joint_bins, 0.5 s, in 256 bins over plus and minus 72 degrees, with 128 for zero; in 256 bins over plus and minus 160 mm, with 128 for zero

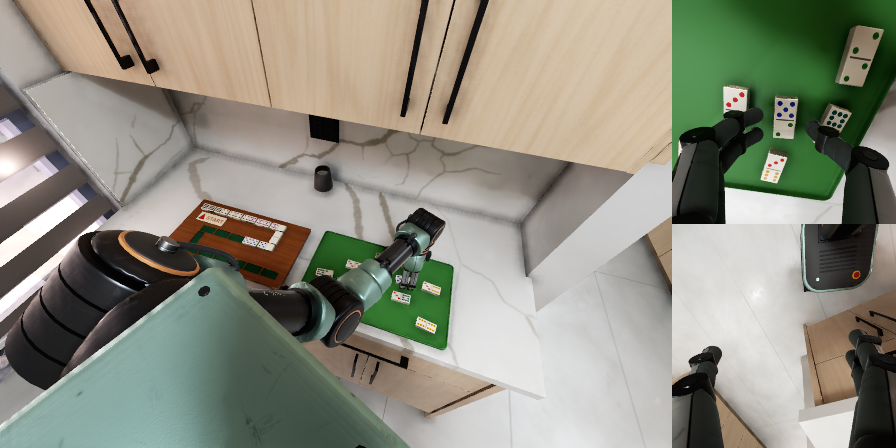R joints -34 7 140 0 -106 -83, 228 -273 118, 0 -10 -100, 5 99 -10, 126, tips 0 -75 146, 12 74 147, -12 74 147. L joints 30 -9 59 -8 -89 -146, 568 155 46, 0 0 -100, 87 49 0, 43, tips 0 31 146, 12 -29 147, -12 -29 147. Torso joints 945. Base. Head 40 50. Camera 112 48 783, 49 42 -76, 64 -77 0

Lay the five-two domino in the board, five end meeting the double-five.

128 128 128 128 128 128 255 128 128 128 128 128 128 128 128 128 129 128 125 128 129 127 88 128 128 128 128 128 128 128 128 128 128 128 128 128 128 128
